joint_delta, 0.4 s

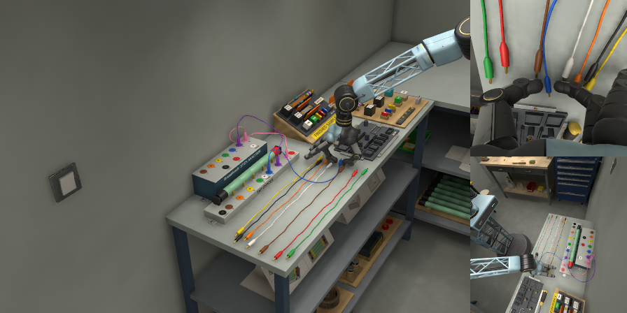R joints 63 74 60 97 103 -57 -157, 705 -281 12, 4 -1 -100, 100 7 4, 18, tips 0 -22 158, 30 125 157, 0 19 160, -30 125 157. Torso joints 605. Base. Camera 141 1331 1099, 46 -71 -52, -86 -51 -7

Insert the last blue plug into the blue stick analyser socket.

R498505496498495504502499t500500500m500501500r500499500 B500500500
